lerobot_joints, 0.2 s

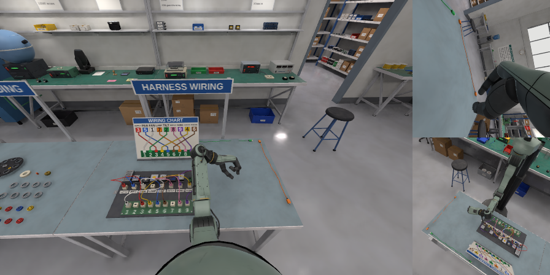R joints -17 25 84 -64 -105 33, 617 -42 945, -33 -55 -77, 68 -70 21, 11, tips 20 35 149, 21 78 150, 8 52 89, -13 48 80. Torso joints 673. Base. Head 12 42. Camera 112 18 1661, 73 15 -67, 21 -98 0
{"j1.pos": -17.4, "j2.pos": 24.7, "j3.pos": 84.1, "j4.pos": -63.8, "j5.pos": -105.3, "j6.pos": 33.1, "grip.pos": 9, "thumb_x.pos": 19.9, "thumb_y.pos": 35.0, "thumb_z.pos": 148.6, "index_x.pos": 20.7, "index_y.pos": 77.5, "index_z.pos": 150.5, "middle_x.pos": 8.2, "middle_y.pos": 52.1, "middle_z.pos": 89.1, "ring_x.pos": -13.5, "ring_y.pos": 48.4, "ring_z.pos": 79.6, "t1.pos": 673.2, "forward.pos": 0.0, "left.pos": 0.0, "turn_left.pos": 0.0, "pan.pos": 12.0, "tilt.pos": 41.9}

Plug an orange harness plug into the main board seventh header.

{"j1.pos": -17.4, "j2.pos": 24.6, "j3.pos": 84.3, "j4.pos": -63.8, "j5.pos": -105.3, "j6.pos": 33.0, "grip.pos": 10, "thumb_x.pos": 19.8, "thumb_y.pos": 35.1, "thumb_z.pos": 148.6, "index_x.pos": 20.5, "index_y.pos": 77.3, "index_z.pos": 150.4, "middle_x.pos": 8.2, "middle_y.pos": 51.9, "middle_z.pos": 89.4, "ring_x.pos": -13.5, "ring_y.pos": 48.4, "ring_z.pos": 79.7, "t1.pos": 673.2, "forward.pos": 31.3, "left.pos": -1.5, "turn_left.pos": -5.7, "pan.pos": 12.0, "tilt.pos": 41.9}
